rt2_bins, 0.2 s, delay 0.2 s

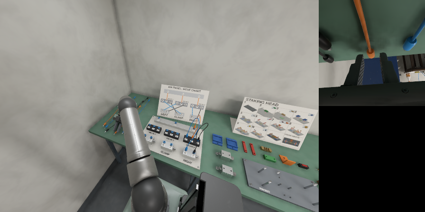R 513 -297 24, 1 77 -64, -100 1 0, 26. Base. Head -67 39. Camera -33 72 730, 31 -71 -63, -92 -40 0

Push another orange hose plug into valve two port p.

0 128 128 127 128 128 128 202 128 128 128 128 128
